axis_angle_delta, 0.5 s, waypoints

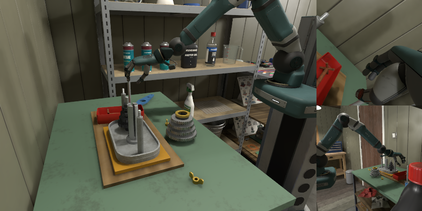R 727 -69 958, 42 -19 -89, 91 9 41, 30, tips 15 25 124, 24 69 126, 6 70 125. Camera 716 764 1176, -11 -92 -38, -99 12 1

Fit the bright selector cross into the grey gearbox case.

position: 2.1 -4.4 2.6; rotation: -0.64 0.62 0.45 30.4; gripper: 3.0; thumb: 0.0 0.0 0.0; index: 0.0 0.0 0.0; middle: 0.0 0.0 0.0
